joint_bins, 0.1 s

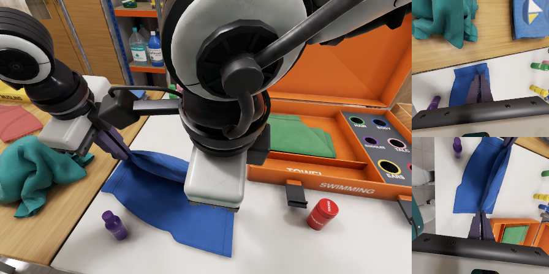R joints 152 12 -116 123 -55 63 15, 334 -48 912, 29 -8 -95, 92 -25 30, 4. L joints 125 43 -115 117 99 -69 -36, 462 156 867, 29 -8 -95, 92 -26 30, 5. Torso joints 203. Base. Head -5 42. Camera 153 -7 1178, 74 -7 -67, -9 -100 0

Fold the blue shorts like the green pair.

129 122 129 133 125 123 137 0 127 132 127 133 124 131 129 0 128 128 128 128 128 128
